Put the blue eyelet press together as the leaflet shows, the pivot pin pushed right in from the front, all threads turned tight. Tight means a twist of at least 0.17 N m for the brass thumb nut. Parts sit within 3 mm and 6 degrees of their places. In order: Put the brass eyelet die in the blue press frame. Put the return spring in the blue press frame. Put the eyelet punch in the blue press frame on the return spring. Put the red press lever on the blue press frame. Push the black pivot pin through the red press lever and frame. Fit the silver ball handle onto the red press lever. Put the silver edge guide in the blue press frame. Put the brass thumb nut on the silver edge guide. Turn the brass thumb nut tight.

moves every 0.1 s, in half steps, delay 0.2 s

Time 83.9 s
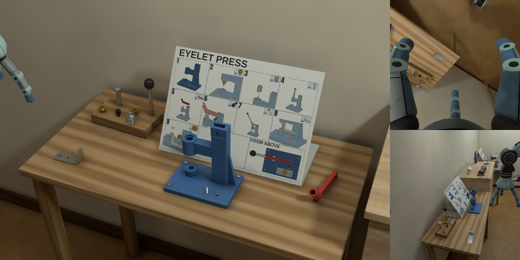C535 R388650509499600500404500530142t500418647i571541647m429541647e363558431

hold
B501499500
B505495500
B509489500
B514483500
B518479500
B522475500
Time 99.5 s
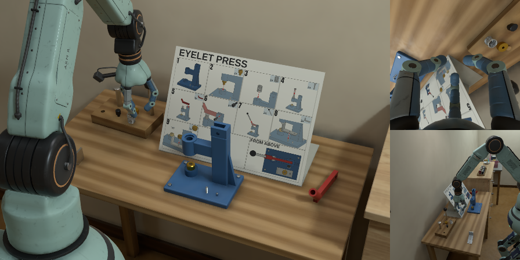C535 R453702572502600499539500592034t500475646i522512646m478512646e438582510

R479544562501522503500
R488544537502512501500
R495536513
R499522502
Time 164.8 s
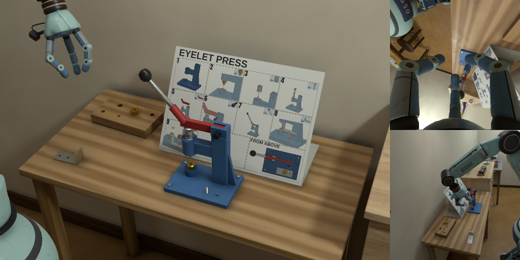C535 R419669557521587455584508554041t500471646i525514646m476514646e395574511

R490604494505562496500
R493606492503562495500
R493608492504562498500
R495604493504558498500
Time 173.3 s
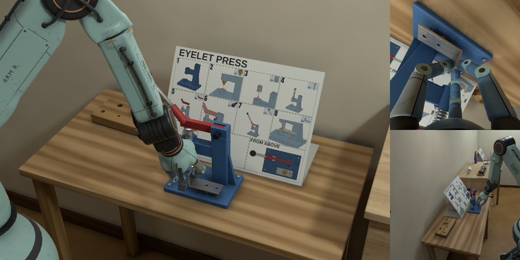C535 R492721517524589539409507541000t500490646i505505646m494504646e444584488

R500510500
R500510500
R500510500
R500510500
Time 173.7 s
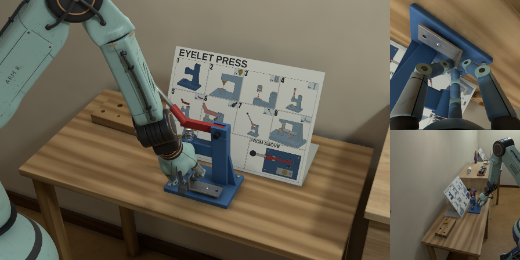C535 R492723517524589539409507541000t500490646i505505646m494504646e445586489

R500508500
R500504500
hold
hold
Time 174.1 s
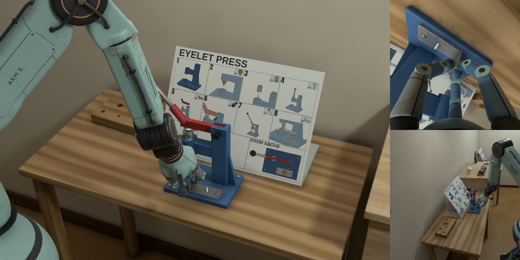C535 R492725517524589539409507541000t500490646i505505646m494504646e446587489

R500502500t500515492i483489488m517490488
Rt500503499i497498498m503498498
Rt500498500i501501500m499501500
Rt500496500i503502500m497502500
Rt500493499i508504500m493504500
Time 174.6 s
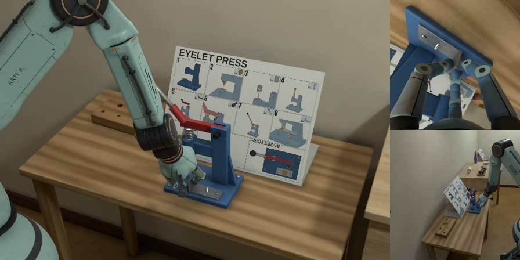C535 R492725517525589539409507541003t500488647i505506646m493505646e446587489

Rt500491499i509504500m492504500
Rt500495500i509503501
Rt500499500
R499494497
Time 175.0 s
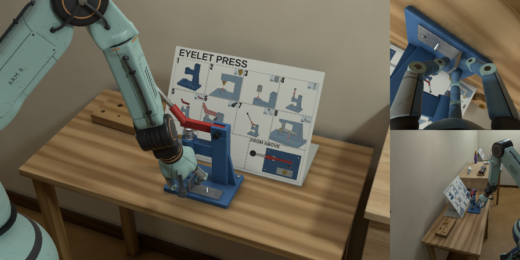C535 R492725517525589539409507541020t500480646i514509646m486509646e447588489

R496482491i501500500m499500500
R490464481
R486444472500498500500
R484426468498494499500
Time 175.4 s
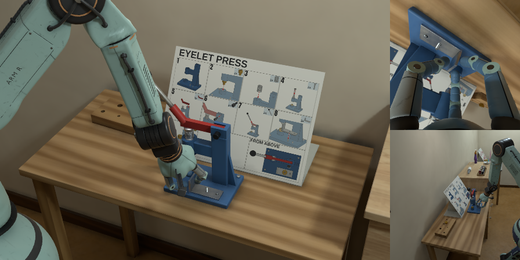C535 R491721515525589539409507541022t500481646i516510647m484510646e444584487

R482412467496488495500
R483406477493476492500
R490404494489462487500
R498412512488452481500
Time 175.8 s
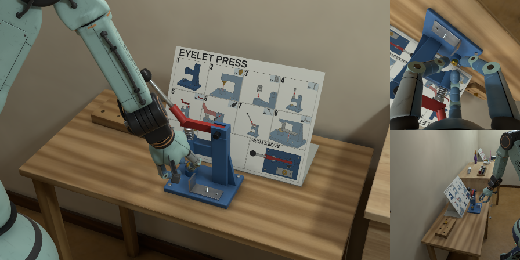C535 R487703508524589539406512532022t500481646i516510647m484510646e429571480

R504430530486446480500
R508444539486444480500
R511452545485444478500
R510454547486444476500
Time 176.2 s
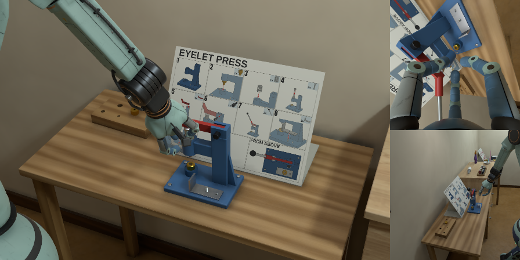C535 R488687513522589539404527493022t500481646i516510647m484510646e417565478

R510454547488444477500
R511454545487444479500
R512454548487444479500
R512454548488444477500
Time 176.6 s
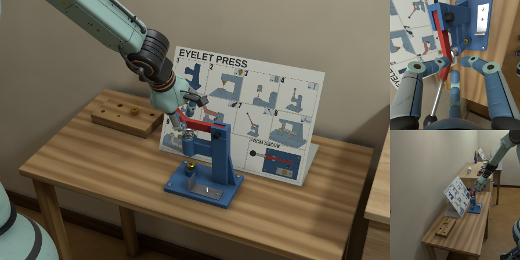C535 R490677523521590539422539452022t500481646i516510647m484510646e413564479

R510458547488444477500
R508462546488444477500
R505466544488446477500
R502470545488446480500
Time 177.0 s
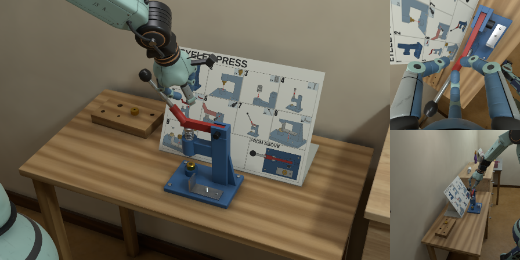C535 R492668534520590539457544421022t500481646i516510647m484510646e412564481

R500474544488444480500
R498478545491442479500
R496482544491444479500
R492486543491444479500
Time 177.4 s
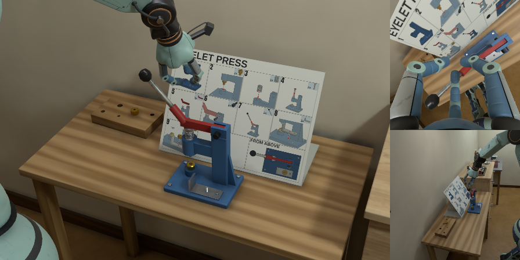C535 R492662543518590539500540408022t500481646i516510647m484510646e412565483

R490492542493444480500
R487496543493442480500
R486500540492442482500
R484502541492442482500
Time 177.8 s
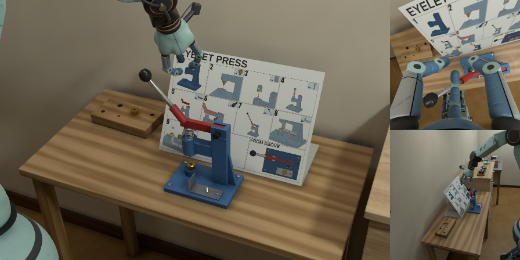C535 R490660553516590540544530416022t500481646i516510647m484510646e413566486

R481508542494442483500
R479512541494442483500
R477514540495442481500
R475520541494442483500
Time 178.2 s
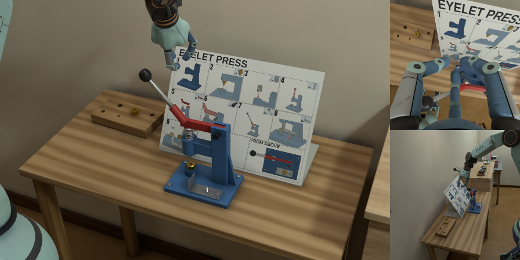C535 R485661562510591541580517442022t500481646i516510647m484510646e415568489

R473524540495442484500
R471526539494442485500
R467532539494440485500
R465536538496440486500
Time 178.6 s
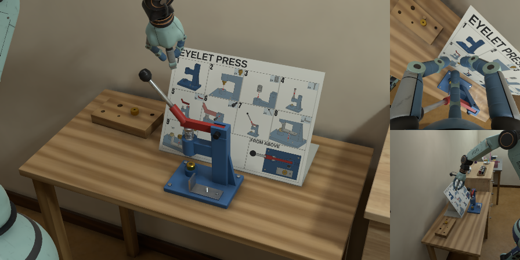C535 R479666570504592540598504481022t500481646i516510647m484510646e417571494

R465538538496440486500
R462540538496440486500
R460542537496442486500
R460542537494442485500
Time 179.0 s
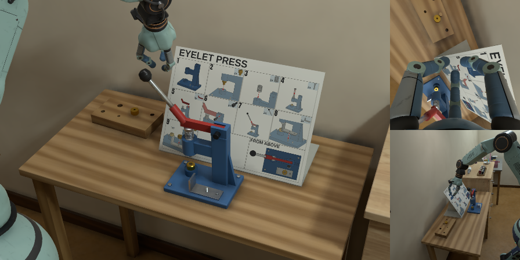C535 R471675579496593537596493527022t500481646i516510647m484510646e419575501

R460544537494440485500
R462542538495442488500
R459544539495440488500
R459544539496440486500
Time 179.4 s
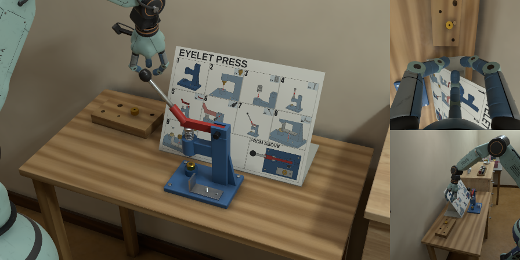C535 R462684587491595530574486566022t500481646i516510647m484510646e420581509

R459544539496440486500
R460550537494444485500
R462566534495446488500
R468580532497452489500
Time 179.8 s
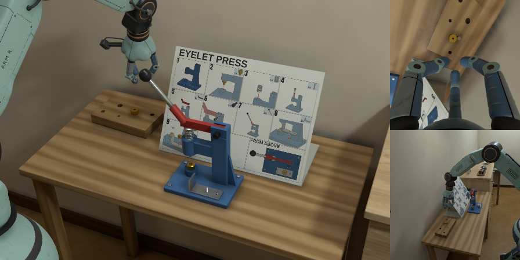C535 R453694595489597522537483592022t500481646i516510647m484510646e420588518

R478582522498468492500
R487576511498482495500
R495558504
R500538500
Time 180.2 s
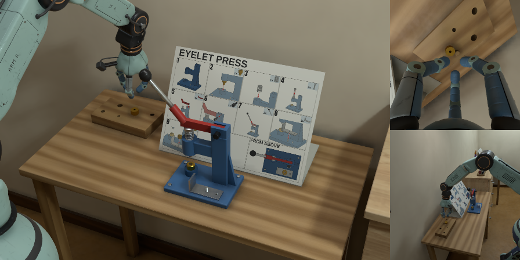C535 R448712599490598516510485598022t500481646i516510647m484510646e421599527

R500518500
hold
hold
hold
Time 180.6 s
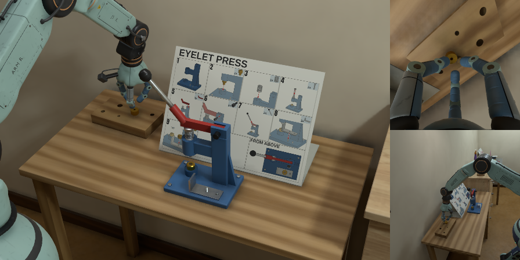C535 R448717600490598517510484598022t500481646i516510647m484510646e421601529

R501510498t500496500i504502500m496502500
R501520498499498502500
R501528498
R501530498500500500500
R501528498
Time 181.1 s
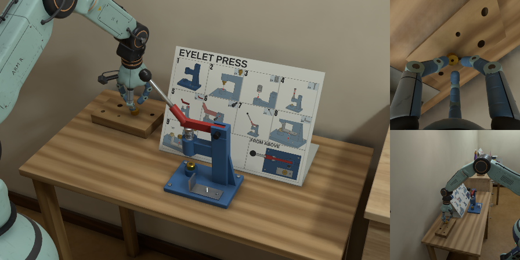C535 R448720599490598516509485598028t500478646i519511647m481511646e422604530

R500518500
R500510500
hold
hold
